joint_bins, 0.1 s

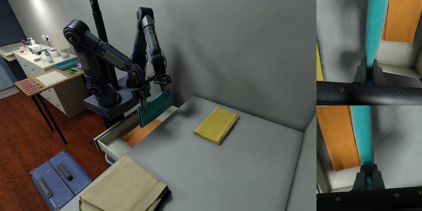R joints -26 17 -9 124 -33 41 -43, 381 -148 1016, 18 -2 -98, 98 -10 18, 11. L joints -43 29 -14 114 -23 41 -49, 401 41 1016, 18 -1 -98, -98 10 -18, 11. Torso joints 574. Base. Camera 939 -749 1600, -49 65 -58, 83 56 -8

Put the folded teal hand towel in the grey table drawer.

134 127 126 130 128 125 121 17 124 133 129 127 128 125 134 18 128 128 128 128
